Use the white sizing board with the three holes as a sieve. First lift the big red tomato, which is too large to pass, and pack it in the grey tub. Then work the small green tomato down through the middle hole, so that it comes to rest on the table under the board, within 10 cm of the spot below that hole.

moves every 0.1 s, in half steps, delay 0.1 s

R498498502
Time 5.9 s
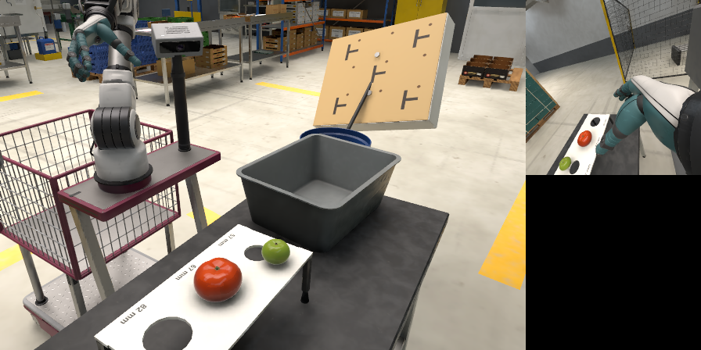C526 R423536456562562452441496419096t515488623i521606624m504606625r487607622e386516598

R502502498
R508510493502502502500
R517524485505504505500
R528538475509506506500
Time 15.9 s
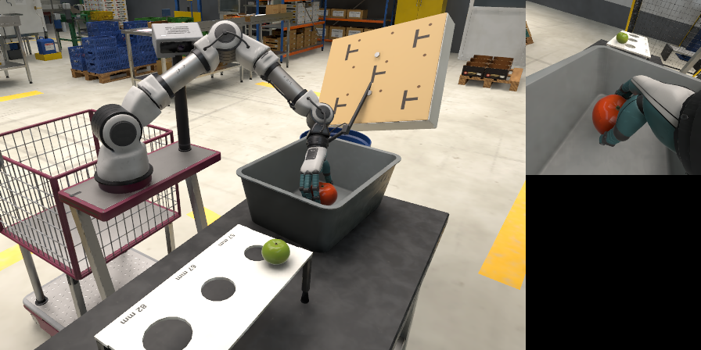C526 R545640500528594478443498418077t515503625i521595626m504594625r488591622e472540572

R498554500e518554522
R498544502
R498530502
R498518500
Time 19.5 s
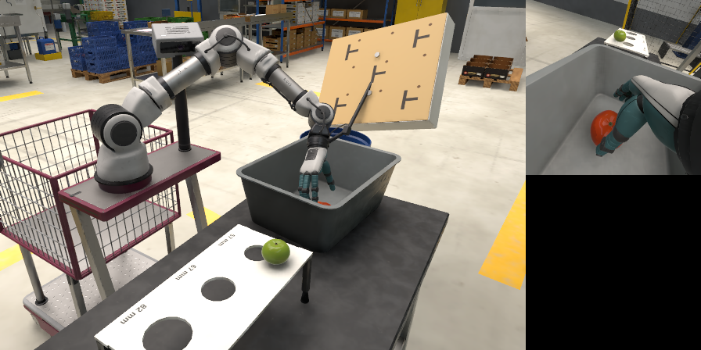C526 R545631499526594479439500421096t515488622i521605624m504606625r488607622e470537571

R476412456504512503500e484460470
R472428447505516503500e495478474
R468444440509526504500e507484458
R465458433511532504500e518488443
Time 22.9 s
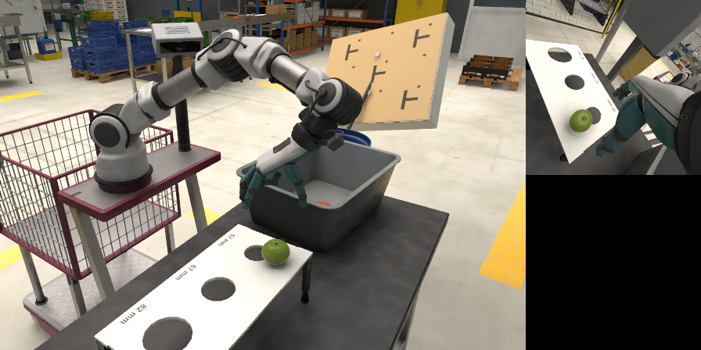C526 R507600425500600501400500501096t515488623i523605624m506606625r490541567e482540507

R499506496t500517502i501485501m500488500
R501518488t500509501i500487500m500488500
R503536476t500505500i500496500m500495500
R503550468498500500500i500498500m500495500
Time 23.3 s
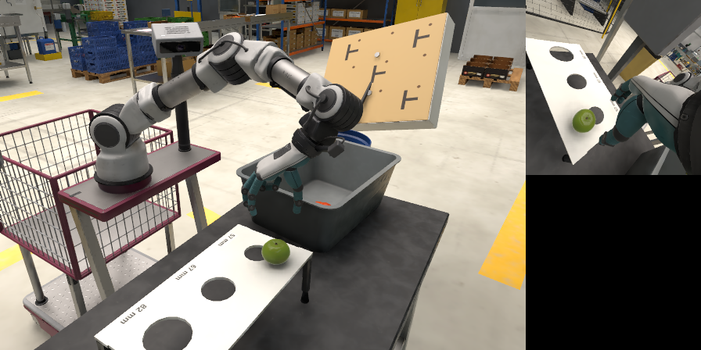C526 R507603423500600501400500501075t515502624i524590625m506594625r490540567e483541505

R502558470t500503500i500498500m500499500r500500499
R501554478t501508500i500496500m500497500r500500498e511534476
R499548484t500501500i500501500m500498500r500500499e508526481
R500538492t500499500i500502500e507522487
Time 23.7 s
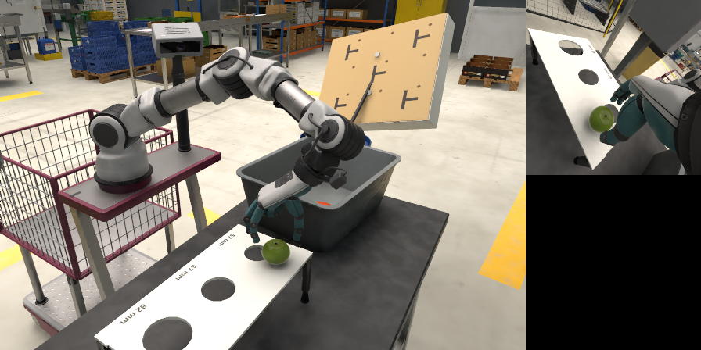C526 R507617416500600500400500501066t515508624i524587625m506591625r490540565e486551499

R498522498i500502500m500499500r500500501e506514493
R498512500t500498500e503510496
Re503506496
hold
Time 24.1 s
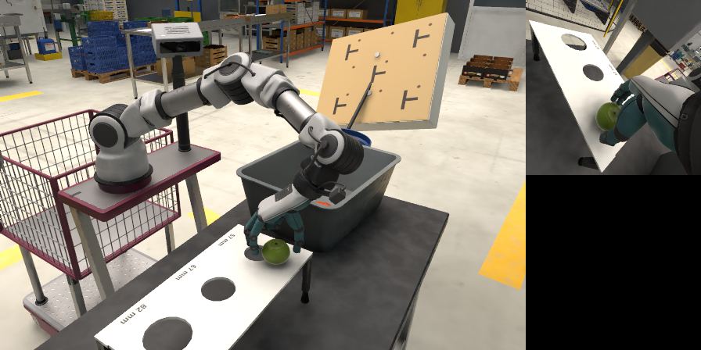C526 R507621415500600500400500501070t515505624i524589625m506590625r490540566e487552498

R500496502
hold
Rt500505500i500495500m500495500
hold
Rt500505500i500495500m500495500
Rt500504500i500495500m500495500
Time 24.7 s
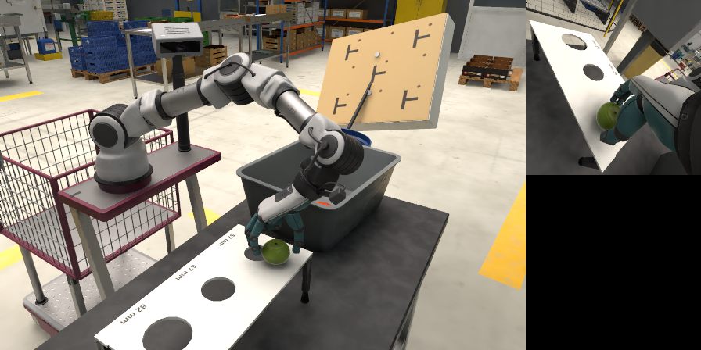C526 R508621415500600500400500501063t515508624i524585625m506586625r490540566e487553498

Rt500504500i500495500m500495500
Rt500504500i500495500m500495500
Rt500504500i500495500m500495500
Rt500499500i499500500m500495500
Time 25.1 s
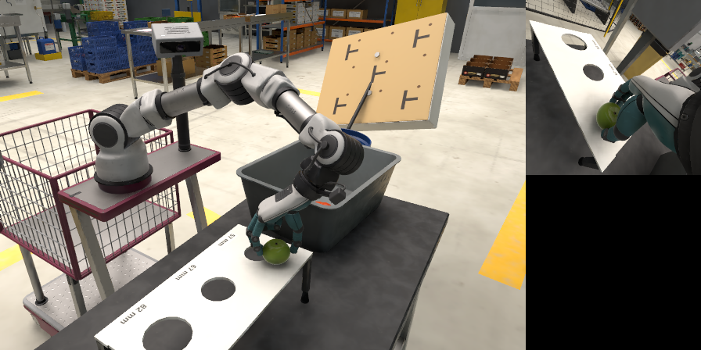C526 R508621415500600500400500501053t515512624i524580625m506580626r490540566e487553498

Rt500501500i500499500m500499500
Rt500506499i500498499m500499499r500500499
Rt501512499i500495500m500497499r500500497
Rt501513499i500495500m500495499
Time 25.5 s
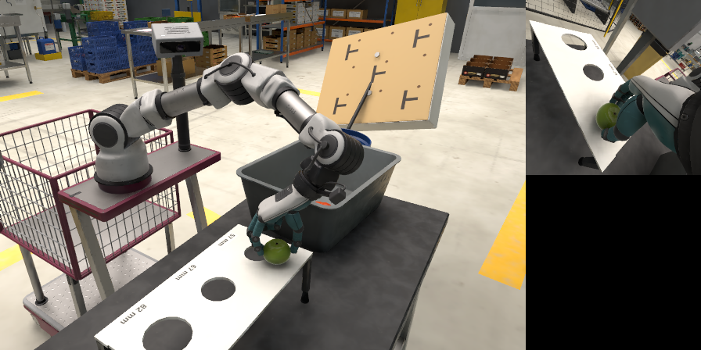C526 R508621415500600500400500501051t515513624i524579625m506578625r490540565e487553498

Rt501511499i499494500r500500497
Rt500511499i499492499m500493499r500500497
Rt500511499
Rt500512499r500500497
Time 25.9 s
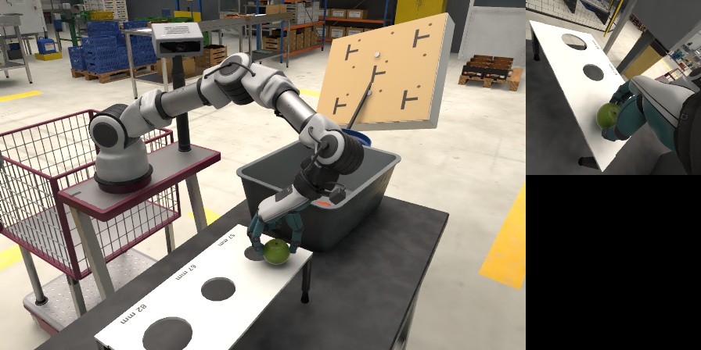C526 R508621415500600500400500501048t515514624i523578625m506577625r490541561e487553498

hold
R498494502r500501497
R498488502
R494480499500500502500
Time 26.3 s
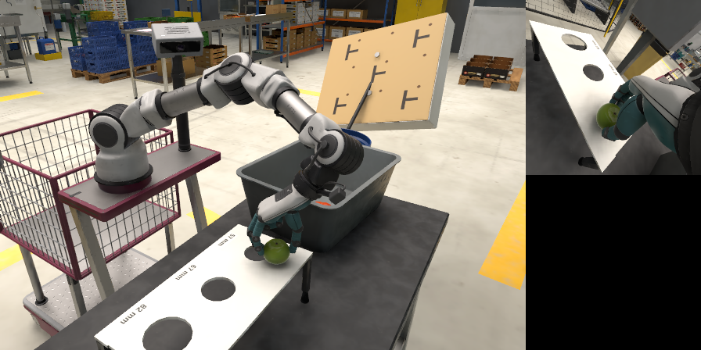C526 R507620415500600500400500501048t515515625i523577625m506577625r490541558e486552498

R482472490t501512498r500501498e499500496
R466472477e499502494
R448482465
R436492456
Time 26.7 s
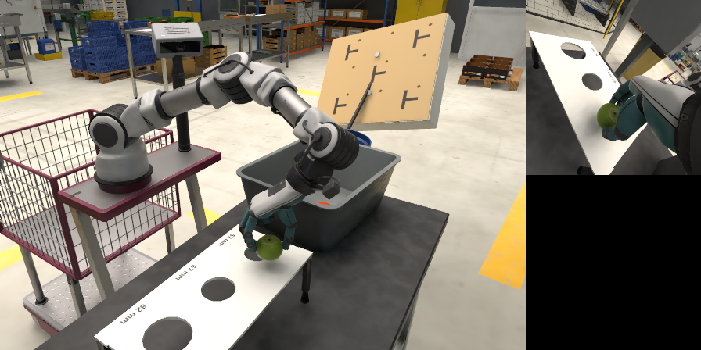C526 R501616410500600500400500501048t515515624i523577625m506577625r490542556e486552497

R432494453
R434496455
R439496459e486492470
R446498464
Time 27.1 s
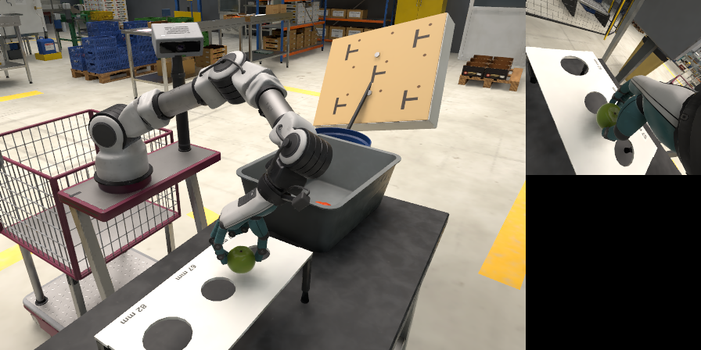C526 R488616401500600500400500501048t515515624i523577625m506577625r490542556e484551493

R453504470
R464512476e507526485
R482524488e514536493
R498528498e513530497
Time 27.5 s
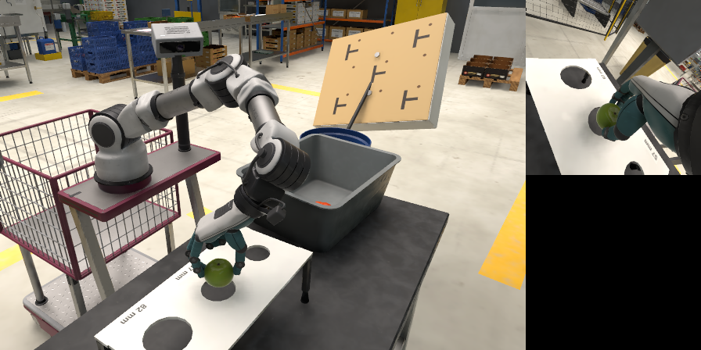C526 R480619394500600500400500501048t515515624i523577625m506577625r490542556e483551488

R508522502e509522496
R512514502e507520497
R512504502e505514497
R508498502e503510496
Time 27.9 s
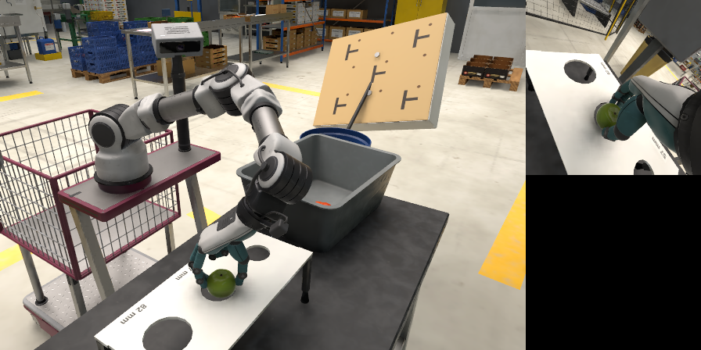C526 R482624394499600500400499501048t515515624i523577625m506577625r490542556e485557488

R504496503
hold
hold
Rt500502500i500500501m500499500
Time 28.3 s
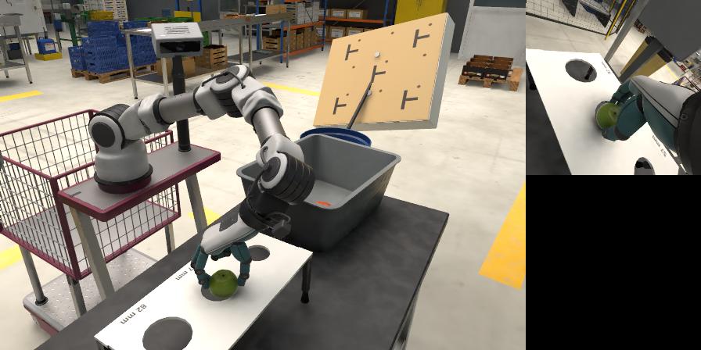C526 R482624394499600500400499501047t515515624i523578625m506577625r490542556e485558488

Rt498490500i500500501m500499500
Rt498487500i500499500m500499500
Rt498488500
Rt498491500i500498499
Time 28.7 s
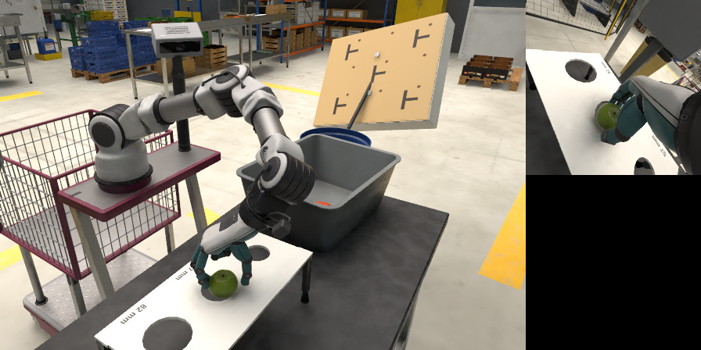C526 R482624394499600500400499501060t513503624i524579626m506578626r490542556e485558488

hold
Rt499495500
hold
hold
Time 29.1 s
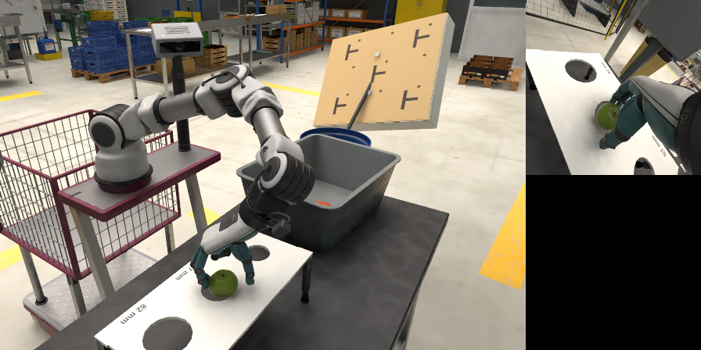C526 R482624394499600500400499501067t512496624i524579625m506578626r490542556e485558488

hold
R487490501
R475482503
R470474506
R469464510
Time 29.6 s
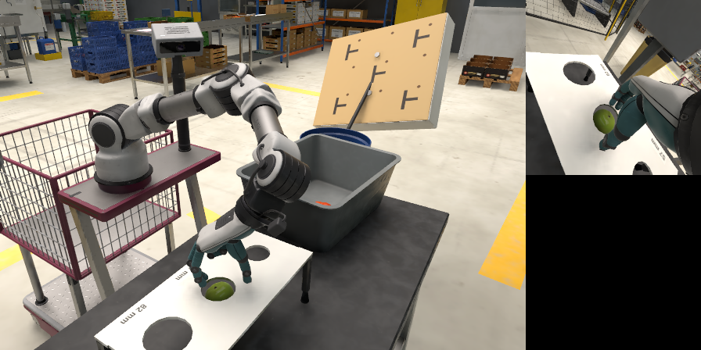C526 R479622394500600500400500501066t511496624i524577625m506577626r490542556e484555489

R457446518t500501500
R446430525
R444428531e482442535
R450438532
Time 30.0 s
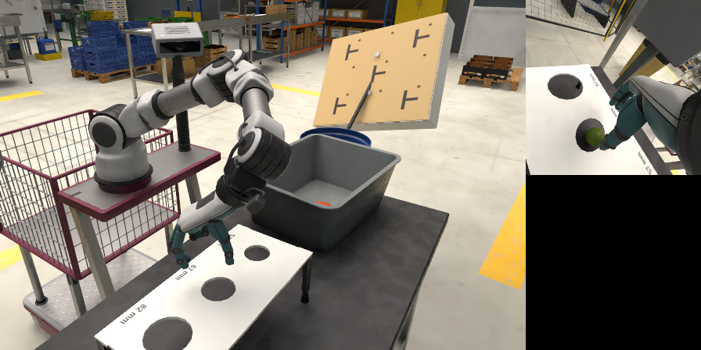C526 R471612397500600500400500501065t512497624i524577625m506577626r490542556e483548493

R459446532
R470460526
R480470518
R487480512
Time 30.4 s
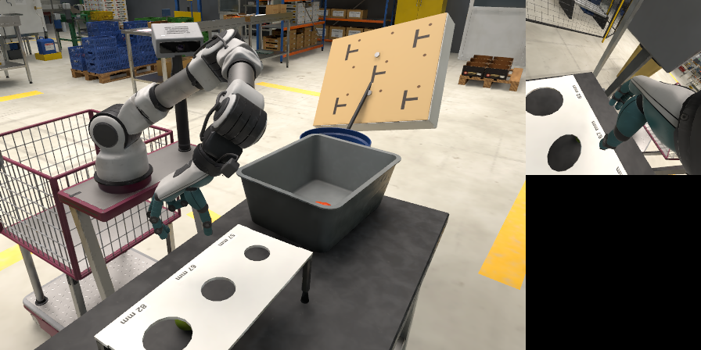C526 R461600403500600500400500501065t512497624i524577625m506577626r490542556e479537501

hold
hold
hold
hold
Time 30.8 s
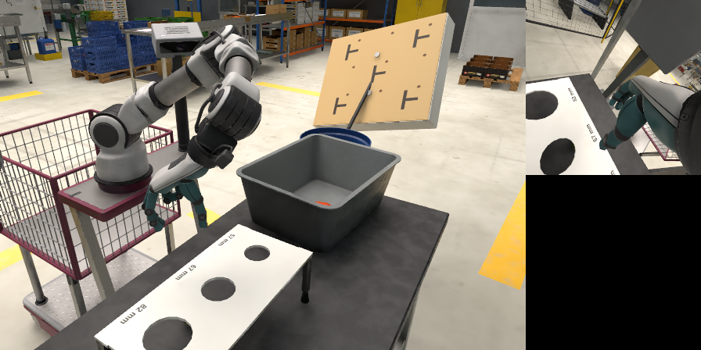C526 R460599404500600500400500501065t512497624i524577625m506577626r490542556e479537502

hold
Rt503498500i500522500m500522499r500498510
Rt504491499i500526500m500530500
hold
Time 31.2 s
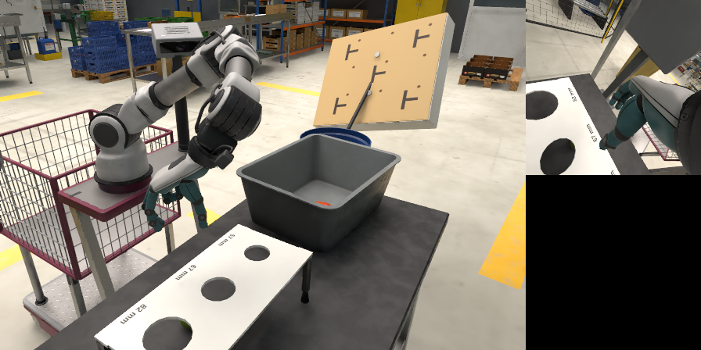C526 R460599404499600500400499501079t513496624i524590626m506589626r490540561e479537502

Rt501494499i500509498
Rr500500501
Ri500502499
hold
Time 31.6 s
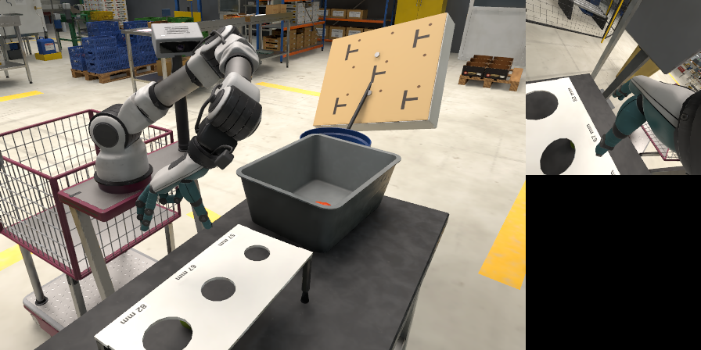C526 R460599404499600500400499501096t515488623i524603625m506606626r490540566e479537502

hold
hold
hold
hold
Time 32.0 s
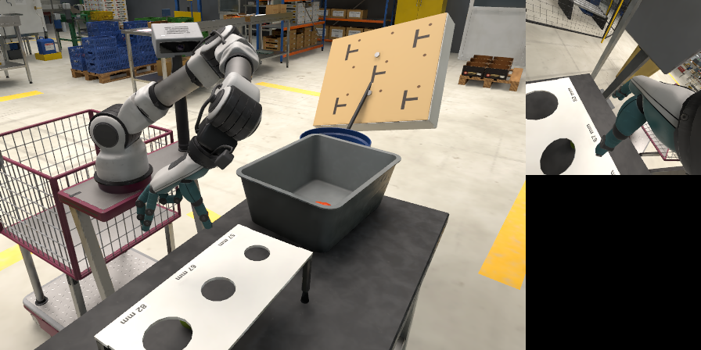C526 R460599404499600500400499501096t515488623i523602626m506606626r490540566e479537502

hold
hold
hold
hold
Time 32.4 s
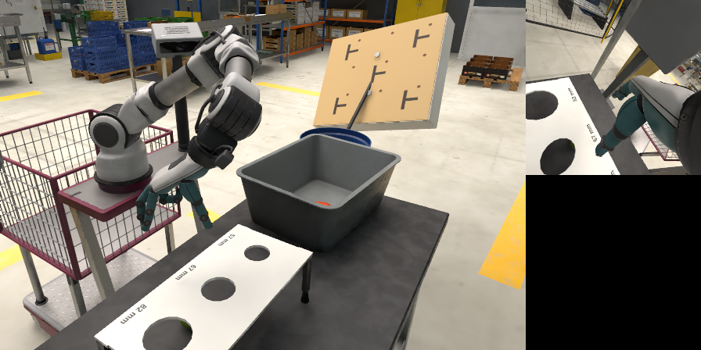C526 R460599404499600500400499501096t515488623i523602626m506606626r490540566e479537502

done
